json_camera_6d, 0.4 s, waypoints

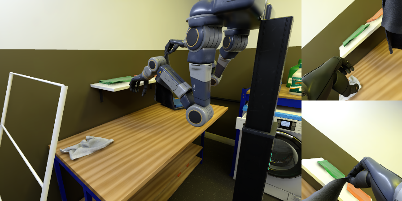R 109 -325 1096, -58 64 50, -68 -72 15, 0, tips 14 40 125, 19 53 126, 5 51 125, -13 47 121, -27 49 109. L -62 -48 931, -15 87 47, 64 45 -63, 42, tips 15 -18 124, 21 -76 126, 4 -75 125, -13 -76 122, -28 -77 109. Base. Camera 1354, -3 -96 -28
{"right": {"position": [0.109, -0.325, 1.096], "rotation": [-0.458, 0.257, -0.851, -0.677, -0.721, 0.147], "gripper": 0.000, "thumb": [0.014, 0.040, 0.125], "index": [0.019, 0.053, 0.126], "middle": [0.005, 0.051, 0.125], "ring": [-0.013, 0.047, 0.121], "little": [-0.027, 0.049, 0.109]}, "left": {"position": [-0.062, -0.048, 0.931], "rotation": [0.755, -0.202, 0.623, 0.637, 0.449, -0.627], "gripper": 0.042, "thumb": [0.015, -0.018, 0.124], "index": [0.021, -0.076, 0.126], "middle": [0.004, -0.075, 0.125], "ring": [-0.013, -0.076, 0.122], "little": [-0.028, -0.077, 0.109]}, "base": [0.000, 0.000, 0.000]}

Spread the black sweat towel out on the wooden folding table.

{"right": {"position": [0.110, -0.325, 1.095], "rotation": [-0.458, 0.258, -0.851, -0.677, -0.721, 0.146], "gripper": 0.000, "thumb": [0.019, 0.072, 0.110], "index": [0.020, 0.033, 0.118], "middle": [0.005, 0.043, 0.121], "ring": [-0.013, 0.047, 0.121], "little": [-0.027, 0.048, 0.109]}, "left": {"position": [-0.062, -0.048, 0.931], "rotation": [0.755, -0.203, 0.623, 0.637, 0.449, -0.626], "gripper": 0.042, "thumb": [0.015, -0.019, 0.124], "index": [0.021, -0.076, 0.126], "middle": [0.004, -0.075, 0.125], "ring": [-0.013, -0.076, 0.122], "little": [-0.028, -0.078, 0.109]}, "base": [-0.019, -0.098, -0.001]}
